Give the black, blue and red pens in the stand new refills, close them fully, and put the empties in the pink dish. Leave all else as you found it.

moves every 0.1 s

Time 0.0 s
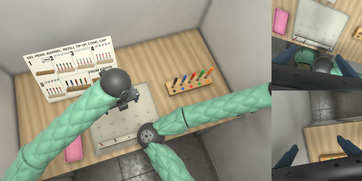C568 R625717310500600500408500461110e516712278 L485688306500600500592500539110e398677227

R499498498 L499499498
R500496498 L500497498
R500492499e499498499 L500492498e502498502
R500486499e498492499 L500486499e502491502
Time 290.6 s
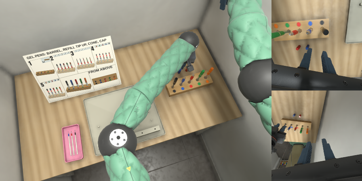C568 R597669411519595475579500562029e581614295 L556733372500600499400500501028e489656266

L519542526
L518540518e555532512
L513531511
L508519505
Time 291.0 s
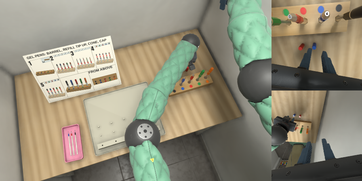C568 R597669411519595476579500562029e580613295 L563750382500600499400500501028e507667270

L503508501
L501503499
hold
hold
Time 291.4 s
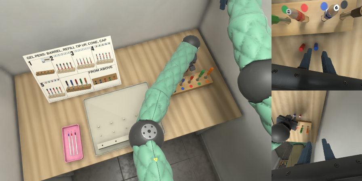C568 R597668411519595476579500562029e581613295 L564753383500600500400500501028e509669270

L501504499
L502512499
L501519499
L499521499
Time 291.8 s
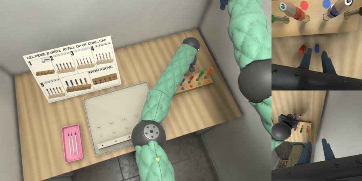C568 R597668411519595476579500562029e581613295 L565758383500600500400500501028e511672270

L500520497
L500514497
L500507498501501500500
hold
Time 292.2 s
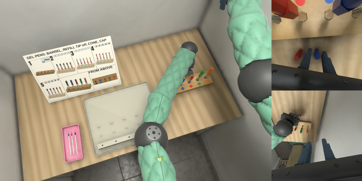C568 R597668411519595476579500562029e581613295 L565765383500600500400500502028e513677270

hold
L499497498500500500472
hold
L500498498
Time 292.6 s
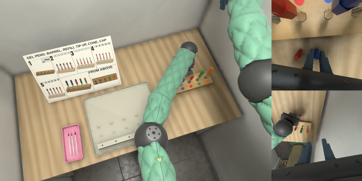C568 R597668411519595476579500562029e581613295 L565765383500600500400500502014e513677270

hold
L500497498
L500491498
L499484498e514497504
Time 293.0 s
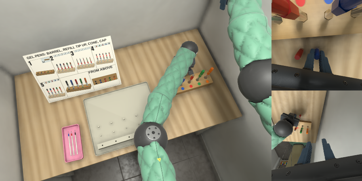C568 R597669411519595476579500562029e581613295 L565763383500600500400500502014e513676270

L499480498
L500480498
L500487498
hold
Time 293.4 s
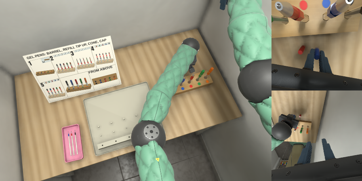C568 R597668411519595476579500562029e581614295 L565757383500600500400500502014e511671270

hold
hold
hold
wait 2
L499497497
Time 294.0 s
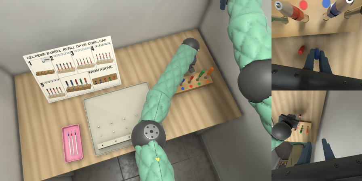C568 R597668411519595476579500562029e581614295 L565758383500600500400500502014e511671270

hold
hold
hold
L498490497
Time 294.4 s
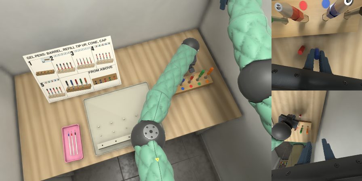C568 R597668411519595476579500562029e581614295 L565757383500600500400500502014e510671270

L498480495
L496464491
L496452487e489479500
L496443482e484473499
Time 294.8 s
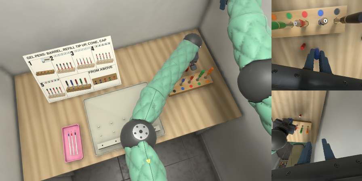C568 R597668411519595476579500562029e581613295 L563742379500600501400500502014e502663269

L498441476e480474496
L500450469e478480494
Re516514515 L501461465e478483492
L502479466
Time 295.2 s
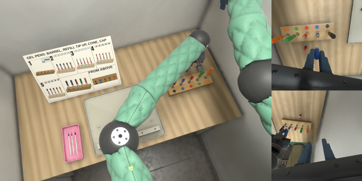C568 R597668411519595476579500562029e581614295 L563723366500600501400500502014e488650265

L502495472
L502506482
L501510490
L501508495
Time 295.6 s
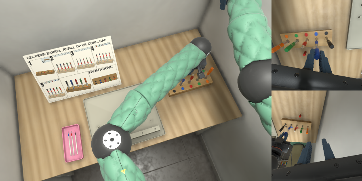C568 R597669411519595475579500562029e581614295 L563726360500600500400500502014e482651263

hold
hold
hold
L500505498
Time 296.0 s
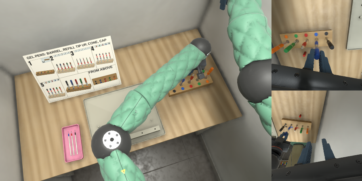C568 R597668411519595476579500562029e581614295 L563726360500600500400500502014e482651263

L500514499
L500520499e511515505
L500520500e510516504
Re516512513 L500517499e508517504
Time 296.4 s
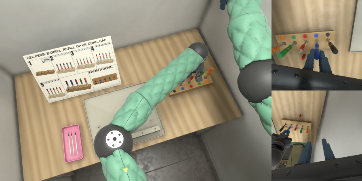C568 R597669411519595476579500562029e581614295 L564735360500600500400500502014e483654264

L500514498
L499509498
L500510497
L499506499
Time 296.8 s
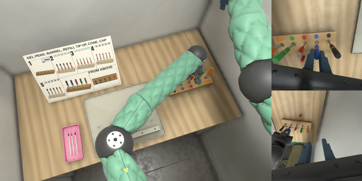C568 R597668411519595476579500562029e581613295 L564739360500600500400500502014e484658264

L499505499
L499501499
L499497499
L500492498
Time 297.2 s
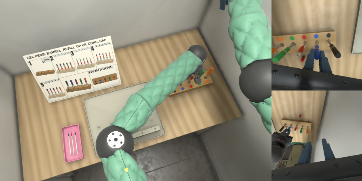C568 R597669411519595475579501562029e582614296 L564738360500600500400500502014e484658264

L500489498
L499490498
hold
L500497498
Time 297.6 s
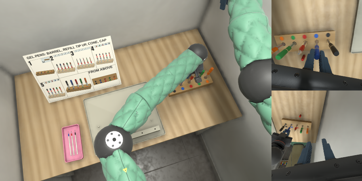C568 R597668411519595476579500562029e581613295 L564736360500600500400500502014e483657263

hold
hold
hold
hold
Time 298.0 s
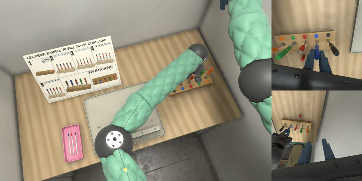C568 R597669411519595475579500562029e581613295 L564736360500600500400500502014e483656264

L500498499
hold
hold
hold
L500501499
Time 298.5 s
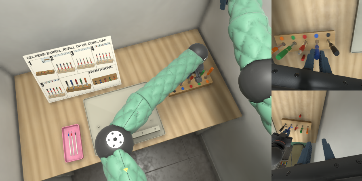C568 R597668411519595476579500562029e581613295 L564736360500600500400500502014e484657264

L500504498
L499506498
L499504499501500500514
L500502499
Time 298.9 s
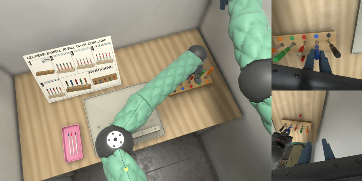C568 R597668411519595476579500562029e581613295 L564739360500600500400500502014e484658264

Le508504503
hold
L499496499
L499490498
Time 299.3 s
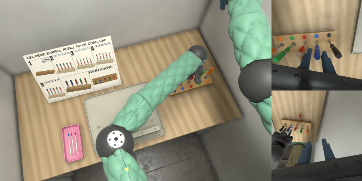C568 R597668411519595476579500562029e581613295 L564739360500600500400500502028e484657264

L499482498
L500475499
L500472501
L501477508
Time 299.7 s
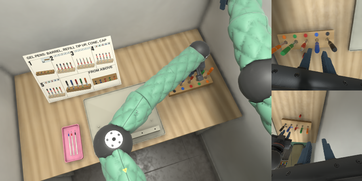C568 R597668411519595476579500562029e581613295 L564730360500600501400500502028e483653264

L502486517e524500510
L505500528
L508511537
L514528537
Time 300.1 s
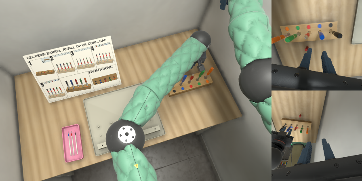C568 R597669411519595476579500562029e581613295 L566729372500600500400500502028e495654268

L517537534
L518542525
L516541517501500500500
L511531509
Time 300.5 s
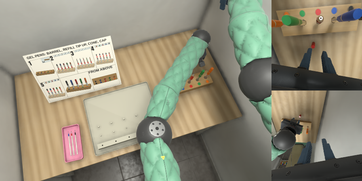C568 R597669411519595475579501562029e580612295 L574746385500600499400500502028e517667272

L507520503e541520504
L503508500
L501501499
hold
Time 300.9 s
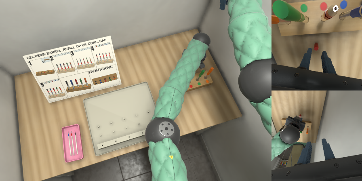C568 R597668411519595476579500562029e581613295 L576752386500600500400500502028e522669272

hold
L500505498
L500512498
L500519497
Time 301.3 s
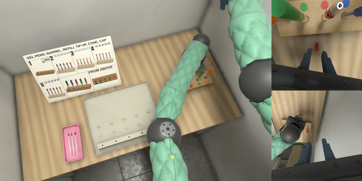C568 R597668411519595476579500562029e581613295 L576755386500600500400500502028e524671272

L500522497
L500519497
L499514497
L499507496
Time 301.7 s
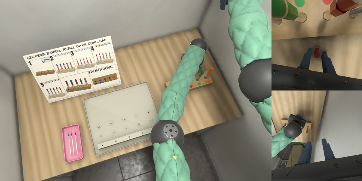C568 R597669411519595476579500562029e581613295 L576764386500600500400500502028e527677272

hold
hold
L499497498500500500472
hold
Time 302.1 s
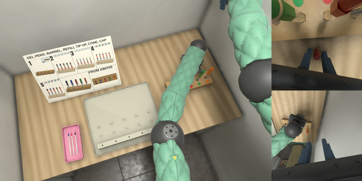C568 R597668411519595476579500562029e581613295 L576765386500600500400500502027e528678272

hold
hold
L500496497
L500490497
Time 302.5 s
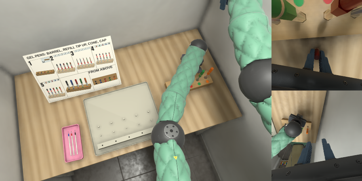C568 R597668411519595476579500562029e581613295 L576765386500600500400500502014e528678272

L499484497
L499480497
L500482497e516496502
L500488498
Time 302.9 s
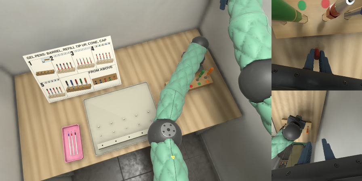C568 R597668411519595476579500562029e581613295 L576758386500600500400500502014e525673272

L500493499
hold
hold
L497490495
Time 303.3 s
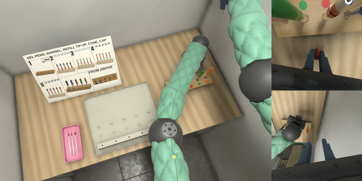C568 R597669411519595476579500562029e581613295 L576757386500600500400500502014e525672272

L495480492
L493465488
L492453484
L491444480e475473497
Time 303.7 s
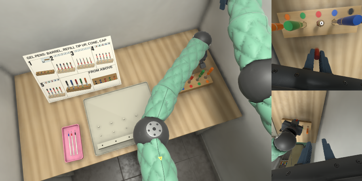C568 R597668411519595476579500562029e581613295 L573742381500600501400500502014e512665272

L494443476e476470496
L499448471
L504461469
L507479470
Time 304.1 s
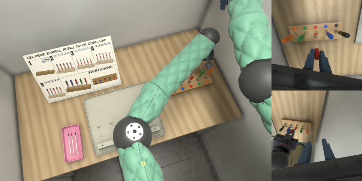C568 R597668411519595476579500562029e581613295 L573723369500600501400500502014e498651269

L508494474
L506507482e499508501
L504511491
L502507496
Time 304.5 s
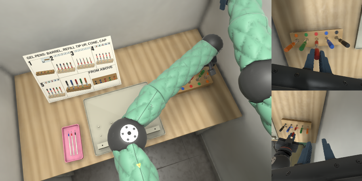C568 R597669411519595475579500562029e581614295 L576726363500600500400500502014e494651268

hold
hold
hold
L499498498
hold
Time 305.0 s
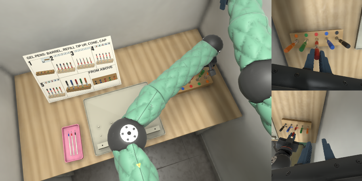C568 R597668411519595476579500562029e581614295 L576726363500600500400500502014e494651268

L499503499
L499510499
L499516498
L499519498
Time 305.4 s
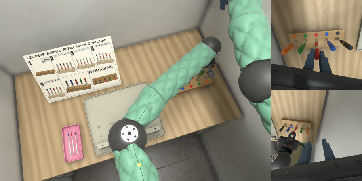C568 R597668411519595476579500562029e581614295 L575731363500600500400500502014e494654268

L500518499
L500516498
L500513498e511512503
L499510499
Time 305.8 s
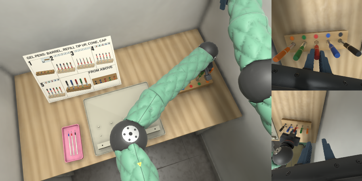C568 R597668411519595476579500562029e581613295 L575738363500600500400500502014e495658268

L499506499
L499506498
L499504499
L499500499
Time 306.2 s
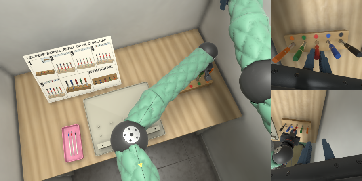C568 R597668411519595476579500562029e581613295 L576739363500600500400500502014e495658268

L499495499
L499491498
L500489498
hold
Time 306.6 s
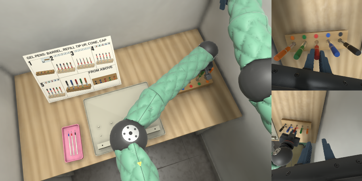C568 R597669411519595475579501562029e581613295 L576737363500600499400500502014e494657268

hold
hold
hold
hold
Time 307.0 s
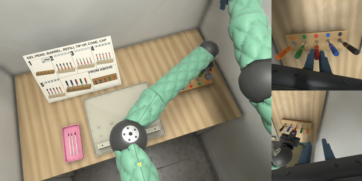C568 R597668411519595476579500562029e581613295 L576736363500600500400500502014e495657268

hold
hold
L499500498
L499503498
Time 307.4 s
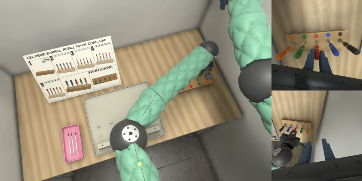C568 R597668411519595476579500562029e581613295 L576736363500600500400500502014e494657268

L499505499
L499504499500499500514
L500502499
hold
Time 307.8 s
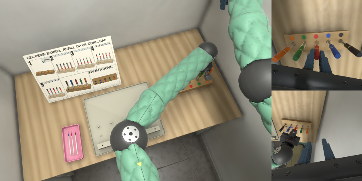C568 R597668411519595476579500562029e581613295 L576739363500600500400500501015e495659268

hold
L499498498
L499491498
L500484498
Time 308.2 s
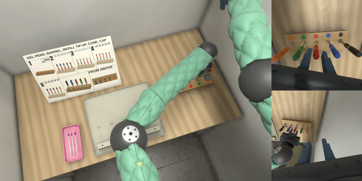C568 R597668411519595476579500562029e581613295 L575738363500600500400500501028e494658268

L500476498e507492503
L499471498500500500522
L499466499
L500466498
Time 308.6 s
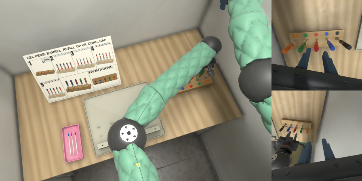C568 R597668411519595476579500562029e581613295 L575727363500600500400500501045e493652267

L499460499
L499459499e507483502
L500467498e508486502
L500476498e507496502
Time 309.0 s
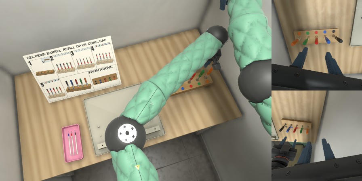C568 R597669411519595475579500562029e581614295 L576712363500600500400500501050e493643267

L499487499
hold
L500500498
hold
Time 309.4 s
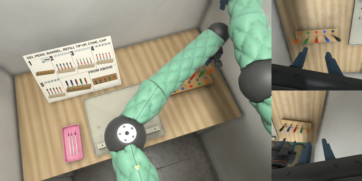C568 R597669411519595476579500562029e581613295 L575709363500600500400500501050e493642267

hold
hold
hold
hold
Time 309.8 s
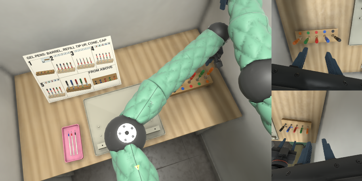C568 R597668411519595476579500562029e581613295 L576709363500600500400500501050e493642267

hold
hold
hold
hold
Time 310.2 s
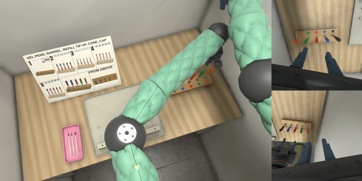C568 R597668411519595476579500562029e581613295 L576709363500600500400500501050e493642267

done
